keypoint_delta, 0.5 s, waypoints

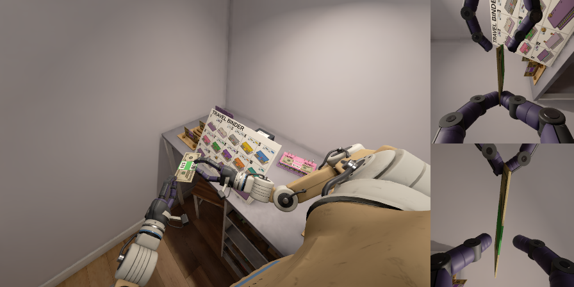R -64 440 407, -91 -3 40, 3 -100 0, 24, tips 0 -21 146, 0 20 146. L -137 442 341, 15 3 99, 4 100 -3, 0, tips 0 4 144, 0 -8 145. Base. Head -40 39. Camera 669, 0 63 77, 100 0 0

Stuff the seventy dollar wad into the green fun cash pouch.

R595494519510584432475580423i500500500 L501500500t500472480i500542468 B500500500 E501500
